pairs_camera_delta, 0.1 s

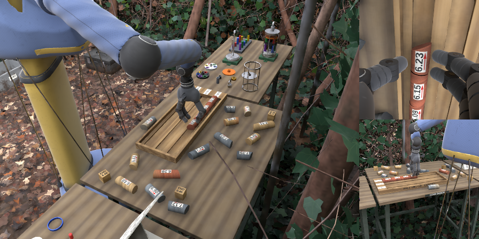R 60 -6 1463, 14 82 55, -85 -18 49, 36, tips 0 -30 176, 15 29 178, -15 29 178. Base. Camera 953, -4 -79 -61

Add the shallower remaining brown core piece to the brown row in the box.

position x=-15 y=-1 z=-46 rotation rx=+0.1 ry=+2.8 rz=+2.3 grip=+2 thumb thumb_x=+0 thumb_y=-1 thumb_z=+0 index index_x=+0 index_y=+0 index_z=+0 middle middle_x=+0 middle_y=+0 middle_z=+0 | base forward=+0 left=+0 turn_left=+0.0
